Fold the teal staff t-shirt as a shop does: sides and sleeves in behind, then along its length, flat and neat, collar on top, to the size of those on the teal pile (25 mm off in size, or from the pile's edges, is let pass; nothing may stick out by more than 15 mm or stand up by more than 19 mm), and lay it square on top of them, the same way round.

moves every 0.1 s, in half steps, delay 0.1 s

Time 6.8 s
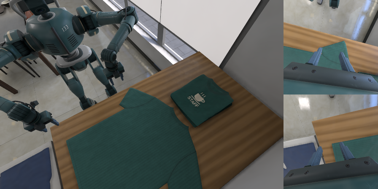C559 R364678312500600500586500552057e297609346 L453674383500600500586500551056e476610453

R539554467 L547566507
R540554466500500500497 L549568508500500500497
R541554467 L549568508
R538550469 L547564507
R524532480 L527540505
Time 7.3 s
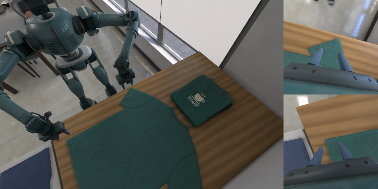C559 R375693303500600501586500552051e314618344 L467692386499600500586500551050e479618457

L508512502
L500498500
hold
R500504500 L500502500
R500518504e502498501 L497516501
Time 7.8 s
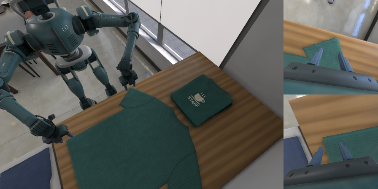C559 R377695301500600500586500551051e319622344 L469695386500600500586500551050e480620458

R497532510e497504501 L495534504
R497540510497502501500 L495542504
R497544510 L493542503498500499500
R499542506 L496542502
R499538506 L498540503
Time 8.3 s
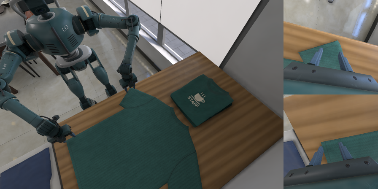C559 R377705303500600499586501551051e319624344 L468705387500600500586500551050e480624457

R501524503 L499524502
hold
R500500500 L500500500
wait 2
R500502500 L500502500
R500506500 L500506500
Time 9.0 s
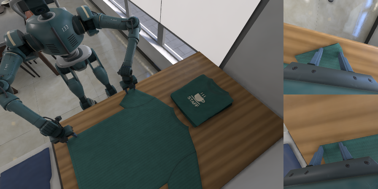C559 R377709303500600499586501551051e319627344 L468709387500600499586500551050e480626456

R500508500 L500508500
R500506500 L500508500
R500506500 L500506500
R500508500 L500506500
L500508500
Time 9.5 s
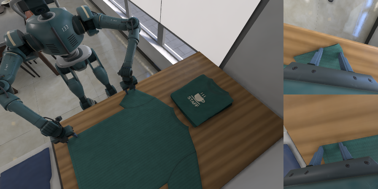C559 R377710303500600499586501551051e319628344 L468711388500600499586500551050e479627456

L500508500
L500508500
hold
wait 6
R500508500502500501493 L500508500502500501493
R502508501
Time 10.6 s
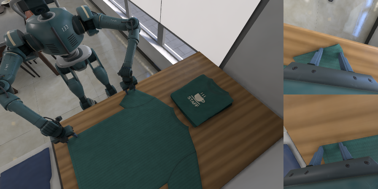C559 R377710303500600499586501551051e320628344 L468711387501600499586500551050e479627456

R503508502502500501490 L500506500500500500490
R504508505
R504508505500500500494 L502508501500500500492
R506508506
R505508503502500501493 L501506503502500501494
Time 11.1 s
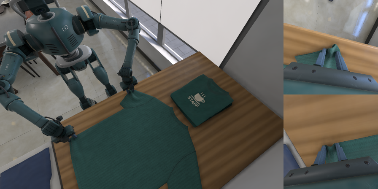C559 R378710304500600499586501551032e320628344 L468711387501600499586500551031e479627456

R507508504
R504508505502500501494 L502508501501500498493
R504508505
R504508505500500500493 L501508503502500501493
R506508506
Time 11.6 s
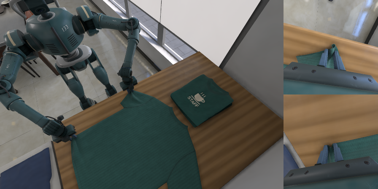C559 R379710305500600499586501550016e321628344 L468711387501600499586500551015e479627456

R504508505503500499495 L501508503502498501496
R506508506
R505508503 L501508503501500498495
R507508504
R506508506
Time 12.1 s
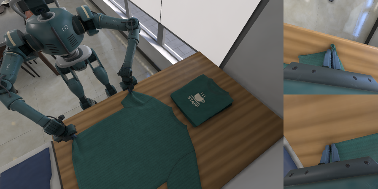C559 R380710305500600499586500550007e322628344 L468711387500600499586500551004e479627456

hold
hold
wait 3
R497492510502498501500 L495490509503500502500
R493478519 L486476515
R486474527503498499495 L481474524
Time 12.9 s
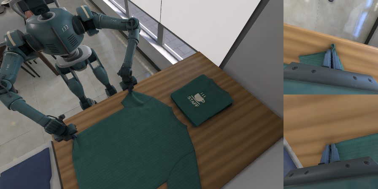C559 R381710307500600500586500551007e322627344 L467710388500600500586500551004e479627456

R479482534 L478482536
R477488538502500501500 L478488540502500501500
R476492539 L476492539503500502500
R475496541503500502500 L476496539505500503500
R475498541505500503500 L475498541505500503500
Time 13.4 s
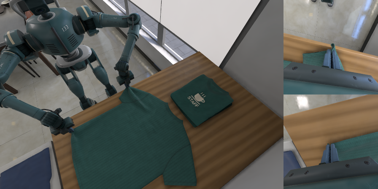C559 R376705315499600501586500552004e312622343 L461706397499600501586500551004e481625463

R478498540507500504500 L477500542505502503500
R478498540505500503500 L478500540505500503500
R475498541505500503500 L476498539505500503500
R475498541505500503500e477488503 L476498539505500503500e503492518
R475500541505500503500e480490502 L478498540505500503500
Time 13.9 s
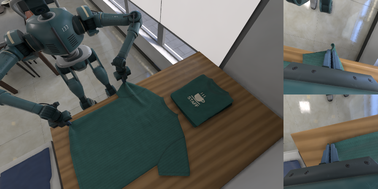C559 R369704326497600505586500551004e305619343 L455705407497600506586500551004e483625470

R476500539506500501500e480492502 L478500540505500503500
R475498541508500502500 L475498541505500503500
R475498541505500503500 L475498541506500501500
R477498542505500503500 L477498542506500501500
R478498540505500503500 L477500542505500503500
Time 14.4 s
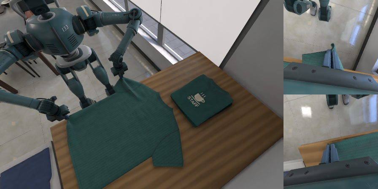C559 R362704337494599510586500552004e299617344 L448705418494599510586500551004e483624475

R476498539505500503500 L475500541507500504500
R475498541505500503500 L476500539507500504500
R475498541507500504500 L476498539505502503500
R475498541507500504500 L477498542505502503500
R475498541505500503500 L477498542505500503500
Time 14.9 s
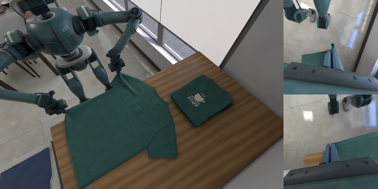C559 R356703348492599514586500551004e293616345 L442704429491598515586500551004e483625481

R477498538505500503500 L477498538505500503500
R487500522 L485500524
hold
R500500500
hold
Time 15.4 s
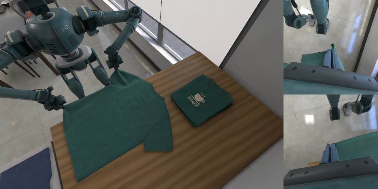C559 R352703356489598518586500551004e290616346 L437704437490598518586500551004e483626485

hold
hold
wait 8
R501494498503498502500 L503478495503500502500
R502488497507498504500 L506456487507500504500
R501486494509500505500 L508448484510500506500e499476486
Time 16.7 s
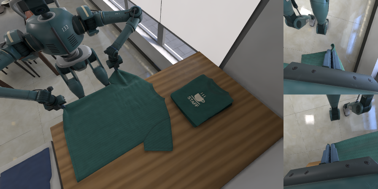C559 R352703356489598519586500552004e290616346 L438703436489598519586500551004e483625485

R501484494510500506500 L508450484510500506500e501474487
R502484492509500508500 L511452481510500506500
R505484491509500508500 L515456476511500505500
R506486490510500506500 L516458474510500506500
R507484488510500506500 L515456472510500506500
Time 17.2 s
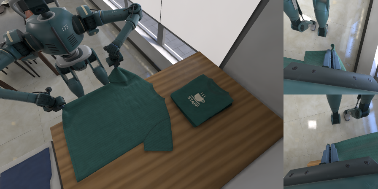C559 R353698354483595527586501552004e294615345 L440689431483595528586500551004e483619481

R507484488510500506500 L515458472510500506500
R508484486510500506500 L518460471510500506500
R508486484510500506500 L520466468510500506500
R510488483510500506500 L522470464510500506500
R510488483510500506500 L520474463510500506500e491482457
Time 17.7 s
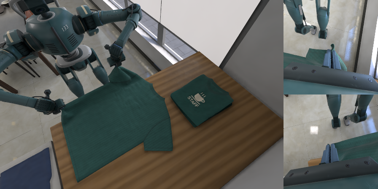C559 R355694350478591536586500552004e299616344 L445678423478590536586500552004e482616473

R510488483510500506500 L520474463510500506500e489482456
R509488482510500506500 L523474462511500505500e490490459
R511488481510500506500 L524476461511500505500
R511492481510500506500 L525482459510500506500
R511494481510500506500 L525484459510502506500
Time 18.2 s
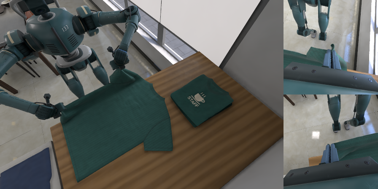C559 R358691345473585545586500551004e306618343 L451671413473585545585500552004e479613461

R511494478509500508500 L526486457510502506500
R511494478508500507500 L524490456509500505500
R512496479509500505500 L527494456507500504500
R511500481507500504500 L526498457507500504500e472500441
R512500479507498504500 L524500456510500503500e461488437
